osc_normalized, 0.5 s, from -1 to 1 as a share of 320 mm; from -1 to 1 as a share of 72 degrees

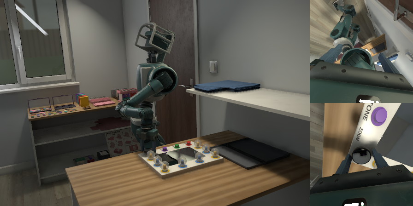R -103 -480 48, -1 0 -100, 79 -62 -1, 63. L 101 362 418, 14 -57 -81, 84 -37 40, 110. Base. Camera -255 -1894 618, 14 97 -21, 99 -15 -6

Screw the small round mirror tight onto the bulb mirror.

[0.000, 0.000, -0.001, -0.001, -0.001, 0.176, -0.14, 0.000, 0.000, 0.000, 0.000, 0.000, 0.000, -1.00, 0.000, 0.000, 0.000]
